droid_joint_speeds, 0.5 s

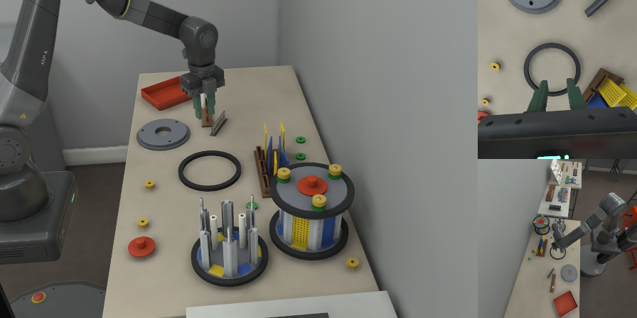R joints -34 40 82 0 58 93, 528 232 174, 0 0 -100, 86 51 0, 30. Torso joints 445. Base. Camera 545 -994 903, 5 81 -59, 100 -7 -2

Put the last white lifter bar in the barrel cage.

[-0.34, 0.26, -0.40, 0.00, 0.15, 0.51, 0.73, 0.000, 0.000, 0.000, 0.000]
